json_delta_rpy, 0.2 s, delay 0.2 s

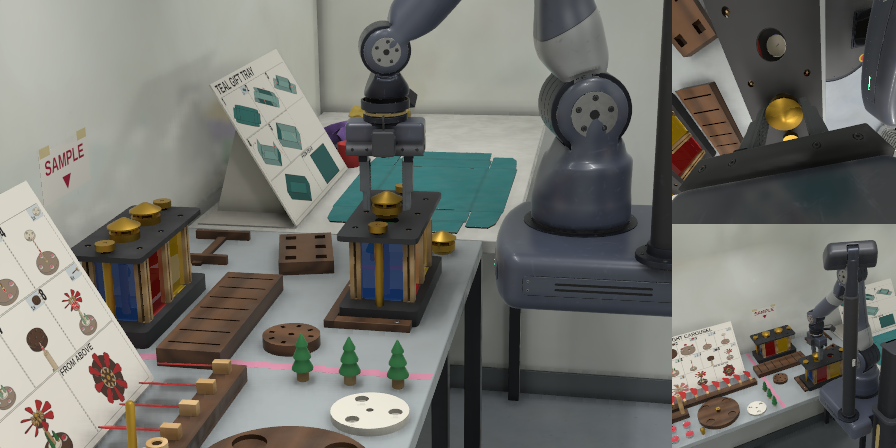R 335 75 161, 0 0 -100, -100 -10 0, 46. Base. Camera 36 1616 620, 23 -93 -30, -97 -23 -3

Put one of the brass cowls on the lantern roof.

{"arm": {"position": {"x": -0.1, "y": 0.1, "z": -3.6}, "grip": 0.33}}
